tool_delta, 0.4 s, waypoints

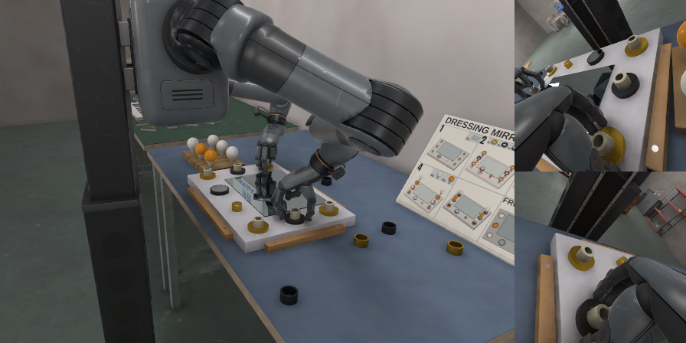R 95 460 890, -1 100 3, -98 -2 21, 50, tips 17 8 124, 26 73 125, 6 74 125, -14 43 56. L 33 459 1263, -1 100 0, 34 0 94, 50, tips 16 -8 124, 26 -75 125, 6 -73 125, -13 -42 57. Base. Camera 507, 0 36 93, 100 -1 0

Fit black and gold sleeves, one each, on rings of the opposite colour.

R499482460500500509516t500498500i501514500m500514500r500498509 L494515461500500485517t501502500i501488500m500486500r500502509 B500500500
